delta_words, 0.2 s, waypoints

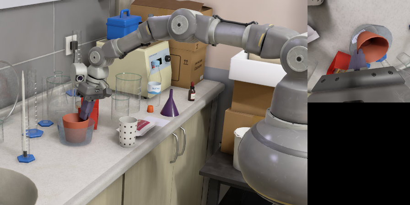R -205 611 1586, -24 97 3, -65 -14 -75, 2. Camera 695, 2 33 94, 100 -6 0

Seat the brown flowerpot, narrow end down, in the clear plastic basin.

R down 1 tipaway 0 open 11
